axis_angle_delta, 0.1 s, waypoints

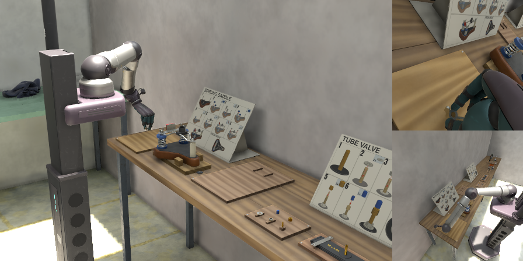R 481 379 48, 0 0 -100, 45 -89 0, 6, tips 15 29 125, 16 56 126, 6 44 68, -10 41 61, -22 40 55. Base. Camera -670 -1841 867, 52 79 -32, 83 -55 -1

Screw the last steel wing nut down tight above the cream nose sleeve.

position: -0.8 -14.2 9.6; rotation: 0.00 0.00 1.00 47.6; gripper: 0.0; thumb: 0.1 0.7 -0.1; index: 0.1 -0.6 -0.2; middle: 0.0 0.0 0.0; ring: 0.0 -0.1 0.0; little: 0.0 0.0 0.0
base: 0.1 0.0 0.0
